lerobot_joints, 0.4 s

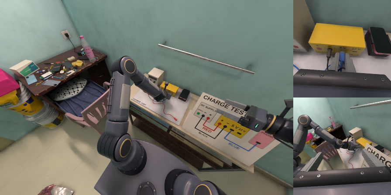R joints 7 1 -12 115 60 72 80, 405 -155 1074, 32 91 -27, 87 -40 -30, 110. L joints 8 52 15 105 33 -34 124, 618 138 775, 76 -7 -65, -9 -100 0, 15. Torso joints 429. Base. Camera 39 35 1436, 54 29 -79, 47 -88 0
{"right_j1.pos": 7.0, "right_j2.pos": 1.1, "right_j3.pos": -12.2, "right_j4.pos": 115.3, "right_j5.pos": 59.9, "right_j6.pos": 72.4, "right_j7.pos": 79.5, "right_grip.pos": 100, "left_j1.pos": 8.1, "left_j2.pos": 52.2, "left_j3.pos": 15.1, "left_j4.pos": 105.3, "left_j5.pos": 32.8, "left_j6.pos": -33.5, "left_j7.pos": 124.5, "left_grip.pos": 14, "t1.pos": 429.5, "forward.pos": 0.0, "left.pos": 0.0, "turn_left.pos": 0.0}

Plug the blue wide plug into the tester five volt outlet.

{"right_j1.pos": 7.0, "right_j2.pos": 1.3, "right_j3.pos": -12.2, "right_j4.pos": 115.2, "right_j5.pos": 59.9, "right_j6.pos": 72.4, "right_j7.pos": 79.5, "right_grip.pos": 100, "left_j1.pos": 7.3, "left_j2.pos": 53.2, "left_j3.pos": 14.4, "left_j4.pos": 102.2, "left_j5.pos": 34.3, "left_j6.pos": -31.7, "left_j7.pos": 123.0, "left_grip.pos": 0, "t1.pos": 429.4, "forward.pos": 0.1, "left.pos": 0.0, "turn_left.pos": 0.0}
